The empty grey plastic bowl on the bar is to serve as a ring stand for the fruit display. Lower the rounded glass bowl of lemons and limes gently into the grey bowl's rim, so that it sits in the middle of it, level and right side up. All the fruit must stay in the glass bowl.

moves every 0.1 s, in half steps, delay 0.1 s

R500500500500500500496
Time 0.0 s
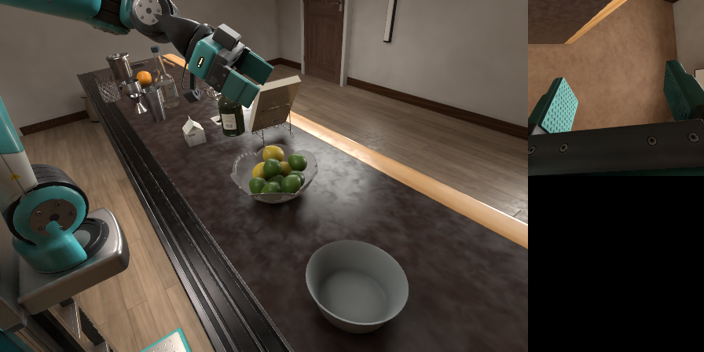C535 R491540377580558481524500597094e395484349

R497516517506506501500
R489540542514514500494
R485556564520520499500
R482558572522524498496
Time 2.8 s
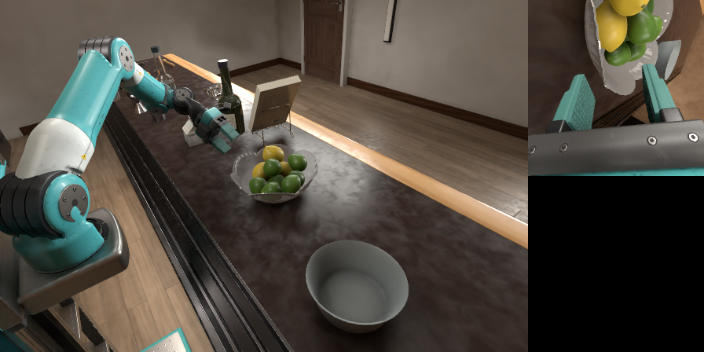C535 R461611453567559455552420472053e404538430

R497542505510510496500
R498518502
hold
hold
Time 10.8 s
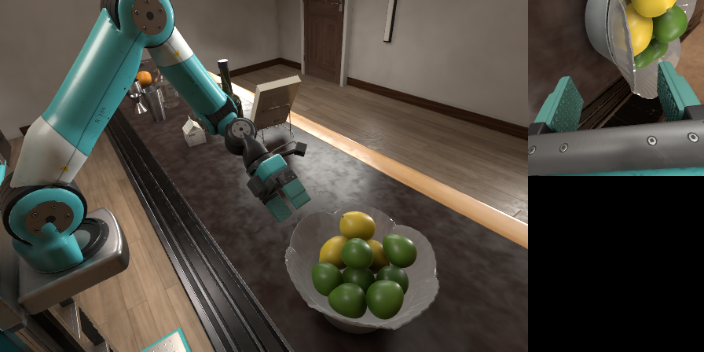C535 R500601369551561439539420454081e440508390

R473456531
R481468520
hold
R498496502
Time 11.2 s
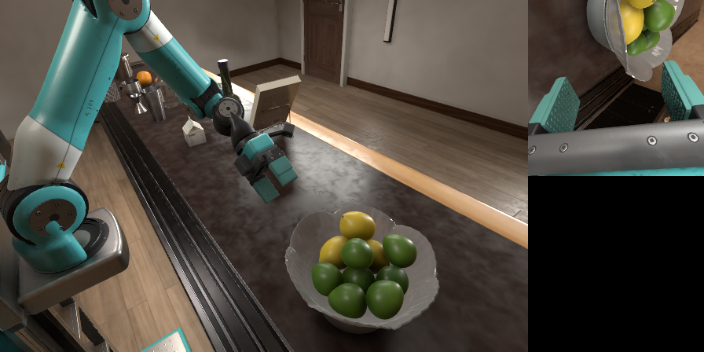C535 R496594374551560439539420454089e434504389

hold
hold
hold
hold
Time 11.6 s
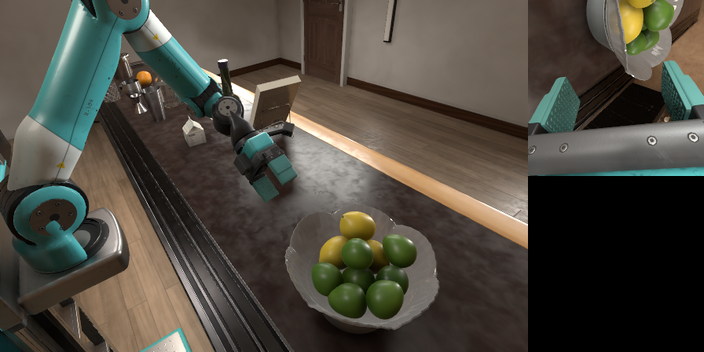C535 R496594374551560439539420454089e434504390

hold
hold
hold
hold
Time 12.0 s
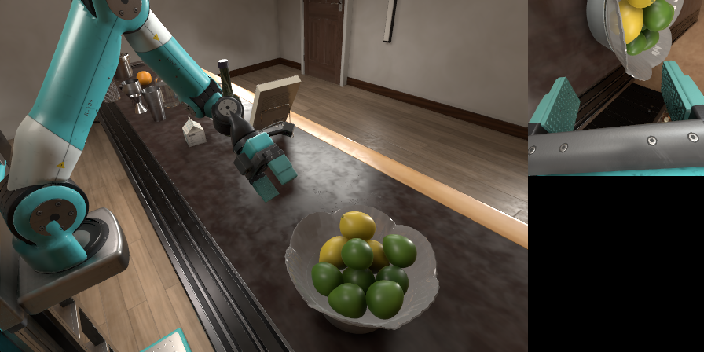C535 R496594374551560439539420454089e434504390

done
